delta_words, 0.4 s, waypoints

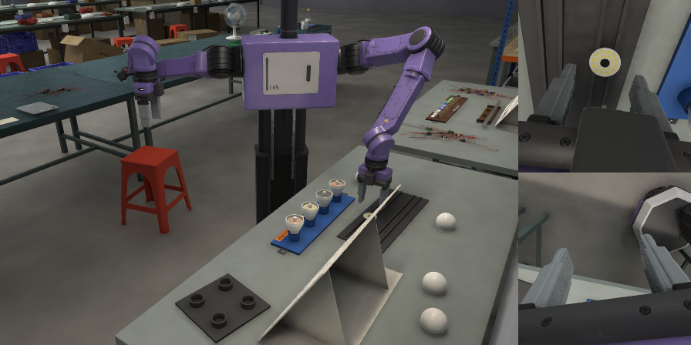R -344 443 1320, 0 100 0, 16 0 99, 75. L 358 698 1231, 0 100 0, -78 1 62, 62. Base. Camera 770, 0 43 90, 100 1 0

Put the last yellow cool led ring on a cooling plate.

R right 0 L down 28 away 1 tipaway 0 close 10 B500500500
